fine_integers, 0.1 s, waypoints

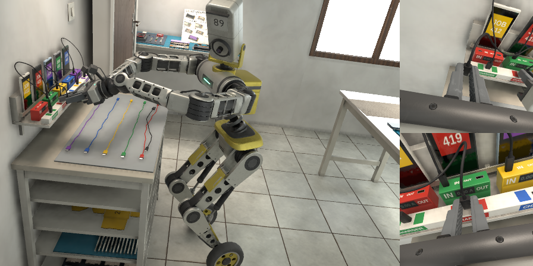R 707 -96 193, 84 -34 -41, -38 -93 0, 15. L 688 113 272, 85 -33 -42, -36 -93 0, 11. Base. Camera 739 1366 792, -37 -81 -45, -93 36 13
70698,-9621,19284,24311,-4785,15715,1474,68797,11270,27249,24486,-4561,15723,1123,0,0,0

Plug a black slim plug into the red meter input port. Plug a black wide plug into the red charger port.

70700,-9621,18035,24521,-4509,15593,14,68858,11243,27072,24493,-4559,15707,554,-3,-3,-1
